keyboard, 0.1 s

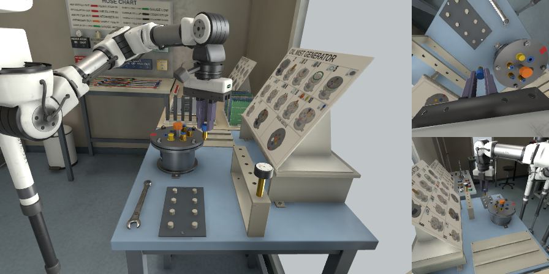R 10 210 563, 0 100 0, -87 0 49, 17. Camera 1237, 2 40 92, 100 -5 0

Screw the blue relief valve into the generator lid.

> a17 r4 w14 q9 x17
